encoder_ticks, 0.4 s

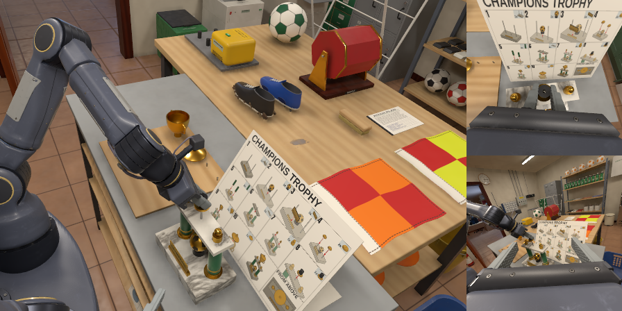R joints 19 -18 -45 120 58 92 64, 283 -344 357, 75 66 -7, 65 -75 -12, 110. L joints -11 36 51 106 103 -66 85, 445 -53 238, 59 -8 -80, -13 -99 0, 23. Torso joints 539. Base. Camera 155 -562 876, 44 62 -65, 86 -50 10
2260,1840,1533,3409,2710,3095,2776,110,1924,2455,2628,3252,3223,1292,3013,23,539,0,0,2048

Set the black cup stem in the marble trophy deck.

2260,1840,1533,3409,2710,3095,2776,110,1921,2469,2613,3269,3199,1307,3040,0,539,0,0,2048
